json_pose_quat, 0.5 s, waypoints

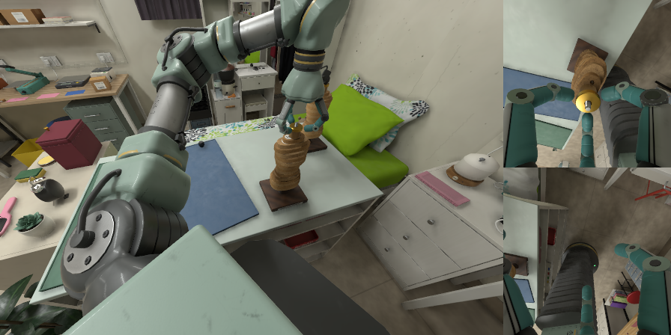R 572 -260 349, 0 0 -100, -70 -71 0, 131, tips 0 -112 126, 47 27 146, -47 27 146. L 456 241 291, 0 -1 -100, 42 -91 1, 42, tips 0 31 132, 25 -14 132, -25 -14 132. Base. Head 43 45. Camera 86 56 543, 51 48 -71, 68 -73 0
{"right": {"position": [0.572, -0.260, 0.349], "rotation": [0.001, -0.925, 0.381, 0.001], "gripper": 0.131, "thumb": [0.000, -0.112, 0.126], "index": [0.047, 0.027, 0.146], "middle": [-0.047, 0.027, 0.146]}, "left": {"position": [0.456, 0.241, 0.291], "rotation": [0.004, 0.977, 0.214, -0.001], "gripper": 0.042, "thumb": [0.000, 0.031, 0.132], "index": [0.025, -0.014, 0.132], "middle": [-0.025, -0.014, 0.132]}, "base": [0.000, 0.000, 0.000], "head": [0.751, 0.785]}

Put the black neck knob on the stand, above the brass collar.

{"right": {"thumb": [0.000, -0.111, 0.126]}, "left": {"position": [0.456, 0.245, 0.314], "gripper": 0.044, "thumb": [0.000, 0.031, 0.133], "index": [0.027, -0.015, 0.133], "middle": [-0.026, -0.015, 0.133]}, "base": [0.000, 0.000, -0.001]}
